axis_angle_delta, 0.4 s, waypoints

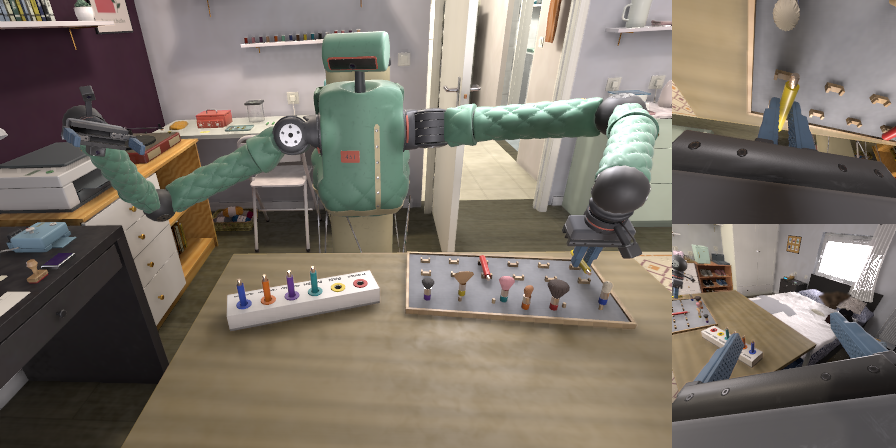R 666 -548 351, 74 67 -7, 64 -67 37, 110. L 725 449 55, -32 6 -95, -15 -99 -1, 12. Base. Camera 1467 -62 555, -89 -3 -46, -1 100 -5

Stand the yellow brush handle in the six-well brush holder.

right position: 0.0 0.0 0.0
left position: 0.7 -8.7 4.0; rotation: 0.01 -0.99 0.15 16.3; gripper: 0.0
base: 0.0 0.0 0.0
